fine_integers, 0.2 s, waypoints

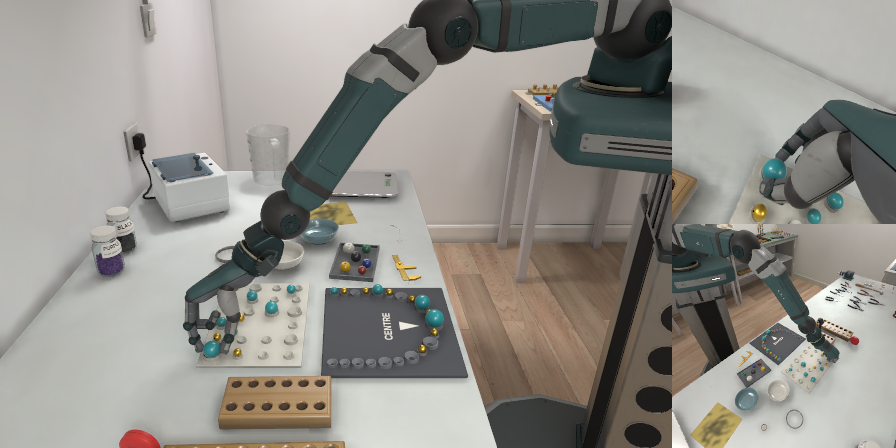R 603 479 28, -9 32 -94, 96 27 0, 13, tips 15 26 125, 15 65 126, 6 43 74. Camera 172 1036 570, 33 -83 -44, -93 -36 -1
60329,47930,2792,-17325,-22759,-2910,1287,1547,2640,12460,1508,6539,12577,584,4316,7372

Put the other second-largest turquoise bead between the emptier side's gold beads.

60316,47928,2789,-17350,-22761,-2905,0,1540,3142,12310,1607,5849,12383,579,4323,7286
